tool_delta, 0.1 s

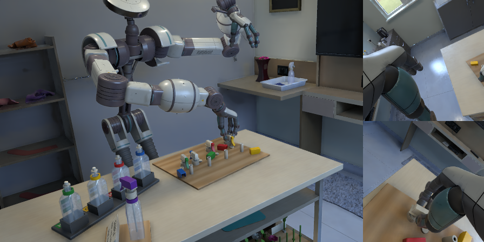R 174 595 1536, 0 100 0, 77 0 64, 17, tips 22 40 154, 34 77 155, 9 77 155. L 300 188 1769, 0 100 0, -68 0 73, 119, tips 21 14 152, 30 -130 154, 6 -130 154. Base. Camera 656, -3 31 95, 100 9 0

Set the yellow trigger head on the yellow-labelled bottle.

R501501501500500500483t500503500i500495500m500495500 L500500500 B500500500
